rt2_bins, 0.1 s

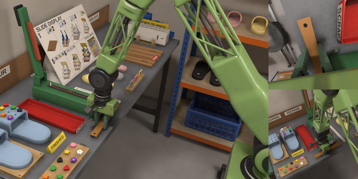R 695 25 7, 0 0 -100, 100 5 0, 26. Camera 258 909 834, 28 -79 -54, -92 -39 10

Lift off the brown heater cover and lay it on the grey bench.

0 128 128 126 128 128 128 215
